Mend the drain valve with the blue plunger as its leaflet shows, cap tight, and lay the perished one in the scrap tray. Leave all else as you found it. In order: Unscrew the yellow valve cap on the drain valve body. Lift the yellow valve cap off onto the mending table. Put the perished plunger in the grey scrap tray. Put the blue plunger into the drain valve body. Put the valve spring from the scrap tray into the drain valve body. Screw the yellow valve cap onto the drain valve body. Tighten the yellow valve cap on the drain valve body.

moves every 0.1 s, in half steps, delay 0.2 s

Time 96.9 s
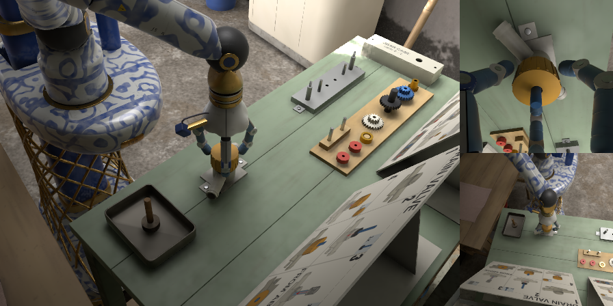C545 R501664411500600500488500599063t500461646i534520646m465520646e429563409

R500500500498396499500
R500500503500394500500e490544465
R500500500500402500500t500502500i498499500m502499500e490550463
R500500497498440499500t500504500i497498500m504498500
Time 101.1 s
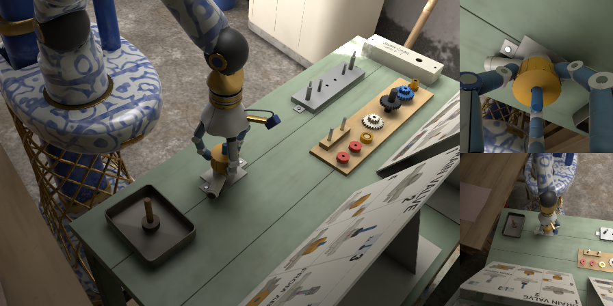C545 R500665411499600500425500434048t500468646i528516646m473516646e445549438

R500498500500604500500
R500500500502600501500t500515495i481487492m519489492
R500500500500562500500t500505499i493496498m507496498
R500498497500520500500t500499500i500501500m499500500e507498511
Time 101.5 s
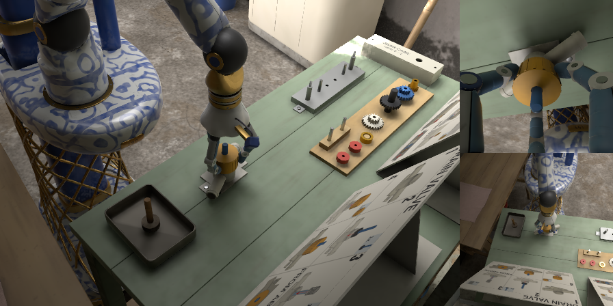C545 R500665411500600500400500507048t500468646i529516646m473516646e447549442

Rt500499500i501501500m499501500
R500500500500492500500t500499500i501501500m499501500
R500500500498456499500t500498500i502501500m499501500
R500500500498416499500t500495500i504502500m496502500
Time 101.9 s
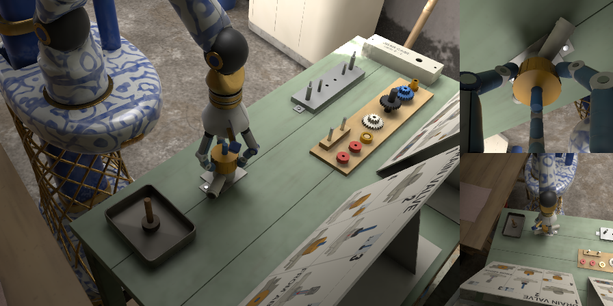C545 R500665411500600500406500534052t500467646i530518646m471517646e448549444

R498500499497398500500t500495500i504502500m495503500
R498500499497394500500t500496500
R499500502500394500500m498501500
R500500500500394500500
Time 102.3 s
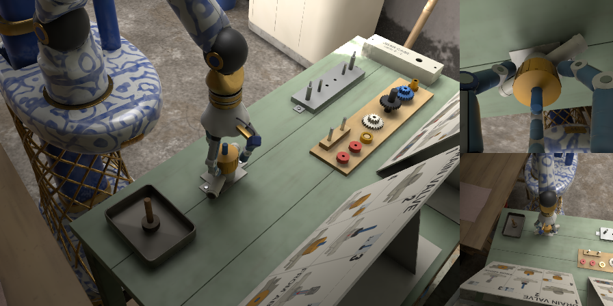C545 R500665411500600499402500483060t500462646i533519646m468519646e447549442

R500500500497396500500
R500500500497396500500
R500500500498394499500
R500500500500394500500
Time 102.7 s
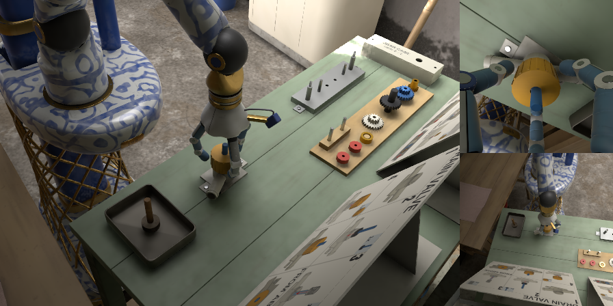C545 R500665411500600500443500418063t500461646i535520646m466520646e445549439

R500500500499396502500
R500500500498396499500
R500500500498394499500
R498498499499394502500
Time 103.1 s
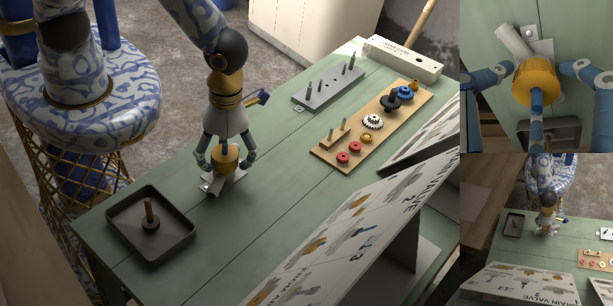C545 R500665411500600500519500402063t500461646i535520646m466520646e443550435

R500498500499396502500e485510471
R500500500498396499500
R500500500498396499500
R500500500500394500500
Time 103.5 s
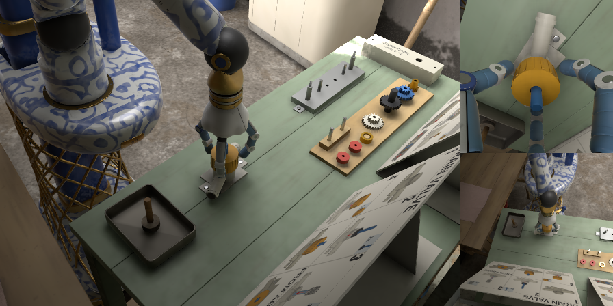C545 R501665411500600500583500445063t500461646i535520646m466520646e440551430

R500500500500394500500
R500500500498396499500
R499500502498396499500e484516466
R500500500497396500500
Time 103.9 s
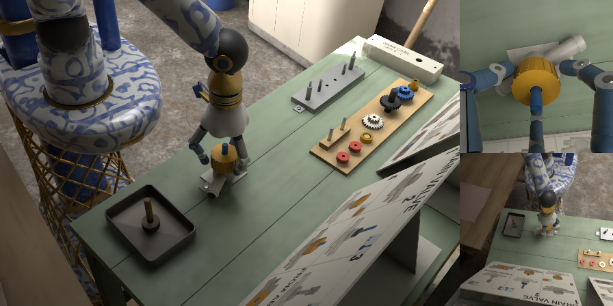C545 R500665411500600500598500520063t500461646i535520646m466520646e437553424

R500500500497396500500
R502500501498394499500
R500500500500394500500e481528460
R500500500498394499500
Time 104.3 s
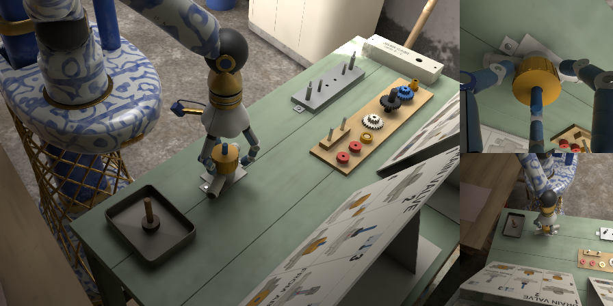C545 R501665411500600500555500584063t500461646i535520646m466520646e433557417

R500500500498396499500
R499500502498396499500
R500500500498394499500
R500500500498394499500
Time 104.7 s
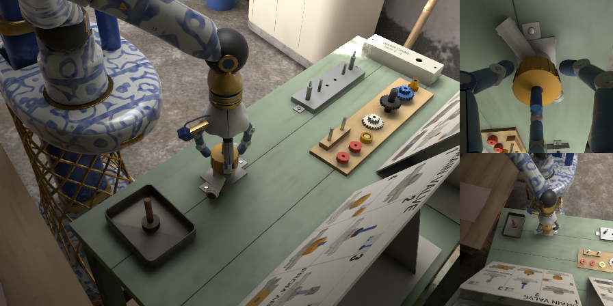C545 R501665411500600500479500598063t500461646i535520646m466520646e430563409

R500500500498396499500e487544460
R500500500498404499500t500502500i498499500m502498500e487548460
R500500500498440499500t500505500i496498500m504497500
R500500500500478500500
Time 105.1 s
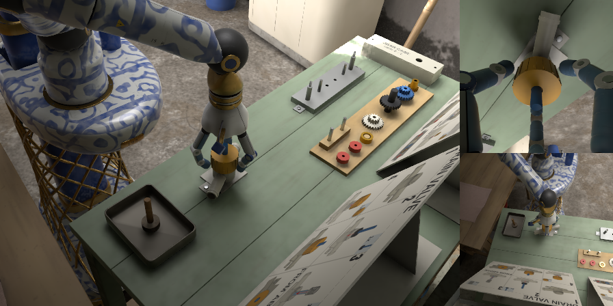C545 R501665411500600500416500554063t500461646i535520646m466520646e427571401

Rt500505500i496498500m504498500
Rt500504500i496498500m504498500
Rt500504500i496498500m504498500
Rt500499500i501500500m501500500
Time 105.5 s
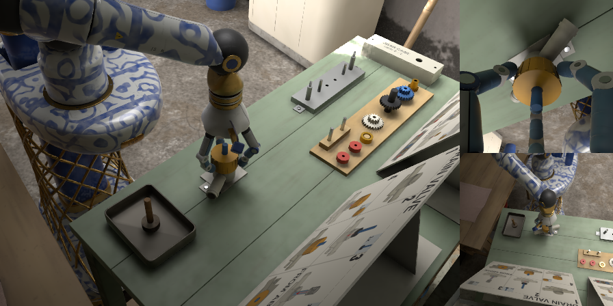C545 R501665411500600500404500529054t500466646i531518646m469518646e426575398

Rt500508498i491494497m509494497
Rt500516494i480488492m520489492
R500500500500508500500t500523491i472484487m527484487
R499500502500544500500
R499500502502584501500t500521492e508472522
R499498502502602501500
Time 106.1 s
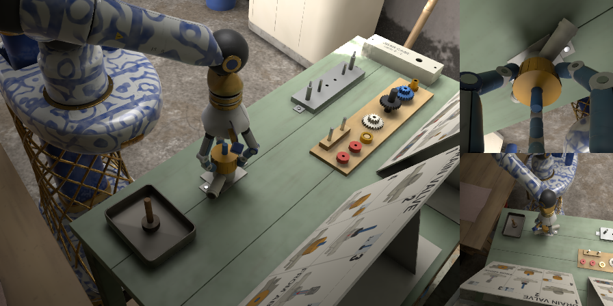C545 R501665411500600500405500531048t500469646i529517646m473516646e426574399

R497498500502606501500m524485488
R499500502502606501500e513468532
R499500502502606501500
R499498502502606501500
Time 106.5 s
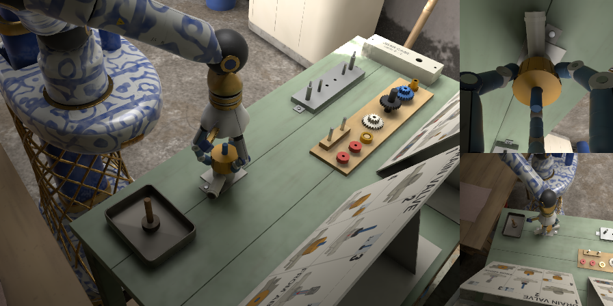C545 R501665411500600500447500585048t500469646i529516646m473516646e428567405

R499500502502606501500
R499500502503604500500e514478530
R499500502503606500500
R499500502503606500500
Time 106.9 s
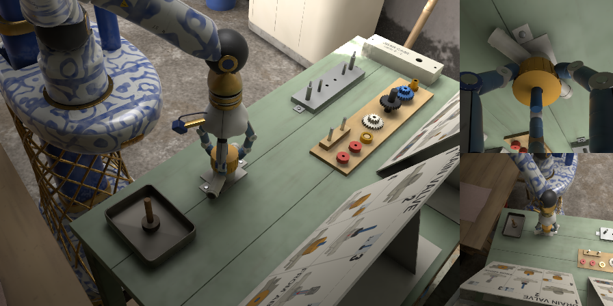C545 R501666411500600499523501597048t500469646i528517646m473515646e431560413

R500500503502606501500
R500500503503604500500
R502500501503604500500e512488526
R502500501503606500500
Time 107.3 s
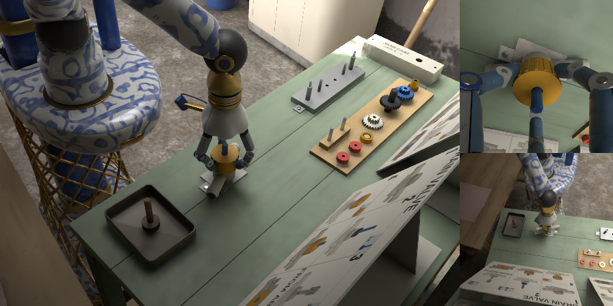C545 R500666411500600499586501551048t500469646i528517646m472515646e435555420

R502500501503606500500
R502500501503604500500
R502500501503604500500
R502500501501606498500
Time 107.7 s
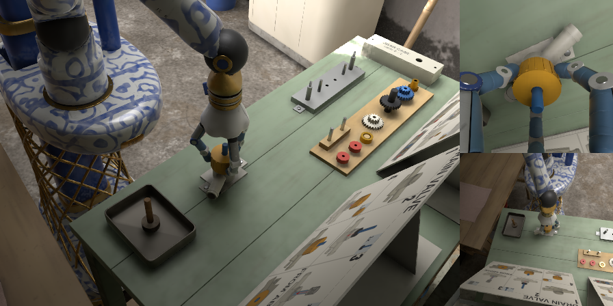C545 R500666411499600499597500475048t500469646i528517646m472515646e438553426

R502498501501606498500i475484488m526486488
R502500501501606498500e509494518
R503500500501606498500
R503498500501604498500
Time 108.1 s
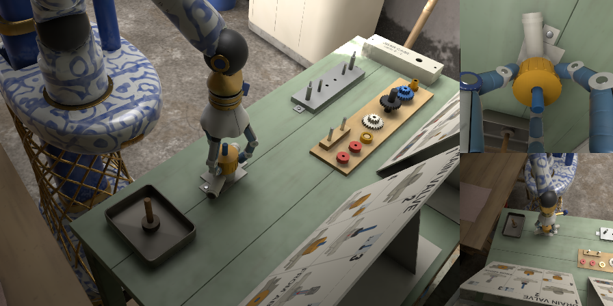C545 R500666411499600500551500414048t500469646i528517646m472516646e441551432

R503500500501604498500
R501500498501606498500
R501498498501606498500
R501498498501604498500
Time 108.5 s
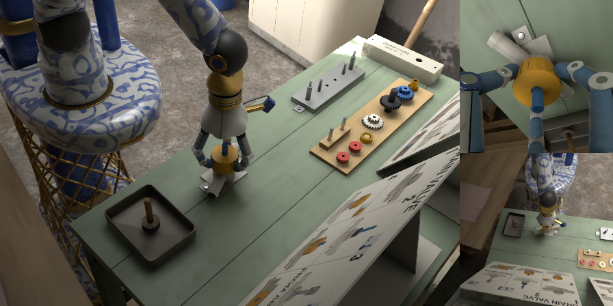C545 R500666411500600500474500403048t500469646i529517646m473516646e444550436

R501500498500606500500
R501500498500606500500
R501498498501606498500e508498512
R500500497501604498500i473486487m523484488
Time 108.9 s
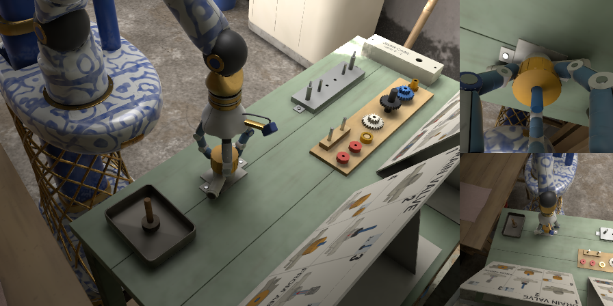C545 R500666411500600500413500450048t500469646i529516646m473516646e447549441

R500500497502598501500
R500500497502564501500i470490487m520479489
R498498499500526500500i468497488m516473488
Ri466500488m513469488
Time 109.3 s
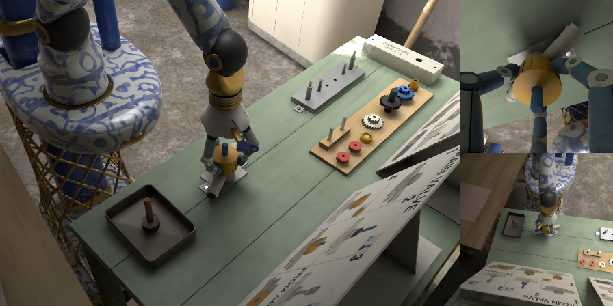C545 R500666411500600500403500524048t500469646i532509646m478523645e449549444

Ri466502488m512467488
R498498499t500515494i473499491m511475491
R498498499500504500500t500505498i492499498m505493498
Rt500499500i501500500m500501500
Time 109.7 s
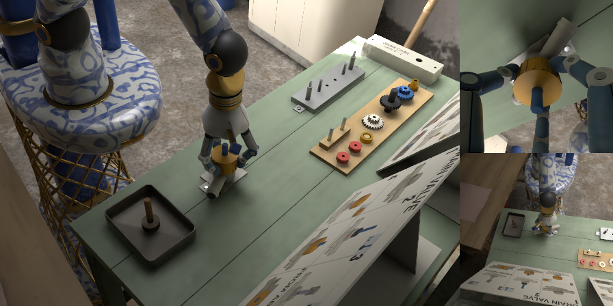C545 R501666411500600500406500533048t500469646i532507645m479524645e449549445

Rt500499500i501501500m499501500
R498494499t500499500i502502500m499501500
R500474500t500499500i502502500m498500500
R500450500498498499500t500498500i502502500m498500500
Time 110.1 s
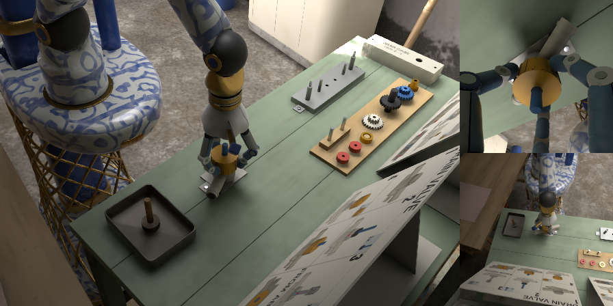C545 R500666411500600500406500533052t500467646i534507645m478526645e449549444

R499422502497490495500t500492500i505508501m490501501
R496404502495480488500t500487500i508513501m483500501
R492402504491462474500t500483500i512516501m479502501
R488410505483442462500t500482500i514515500m480504500
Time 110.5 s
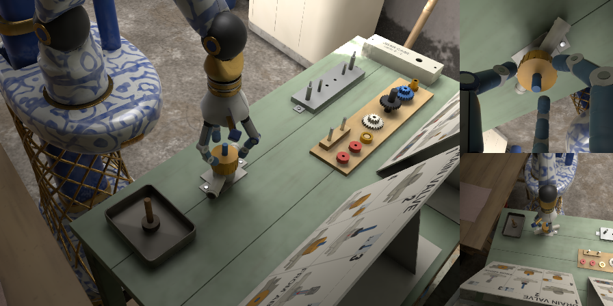C545 R500656411502600499405502531057t500464646i536510646m475527646e443545448

R483420504474436460500t500486500m486504500
R483428504468436460500t500492500m491502500
R482432506463438461500
R482432506457440461500
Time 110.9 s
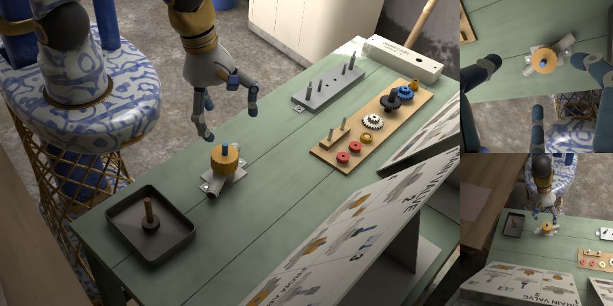C545 R499636412528596493404528493097t500443646i550527647m453530647e423539461

R481428507452444464500i500501500
R482426506453452468500
R485436506464466477500
R490452505478480486500
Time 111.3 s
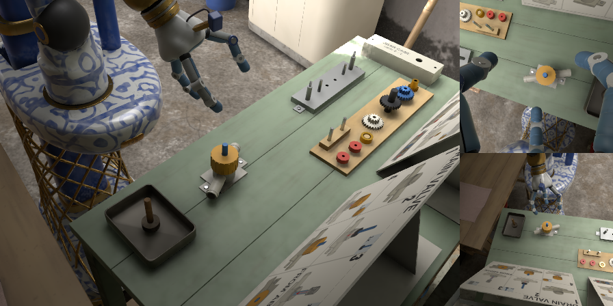C545 R496620414559579485430542442103t500440646i552529646m448530647e404540474

R497474503490490494500
R499492502
hold
hold
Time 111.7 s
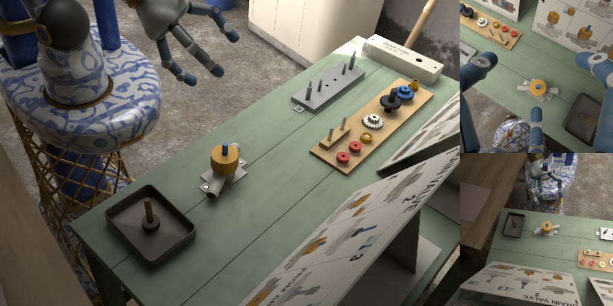C545 R494610415571568483447537424103t500440646i552530646m448530647e392543478

hold
hold
hold
hold
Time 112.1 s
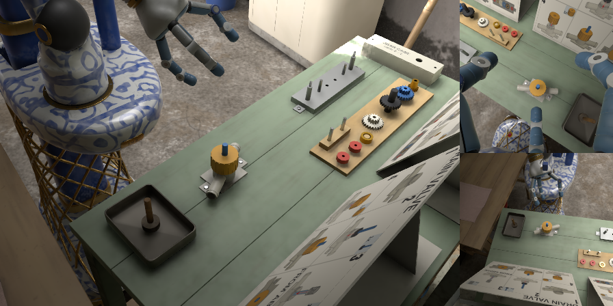C545 R494610415571568483447537424103t500440646i552530646m448530647e392543478

hold
hold
hold
hold
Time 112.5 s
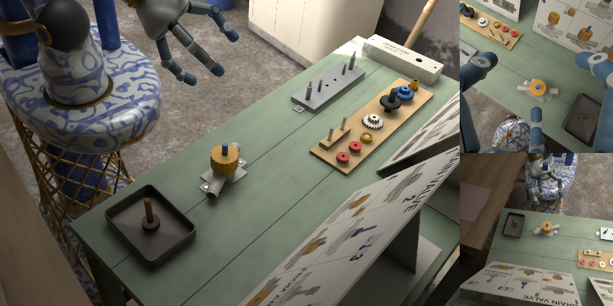C545 R494610415571568483447537424103t500440646i552530646m448530647e392543478

done
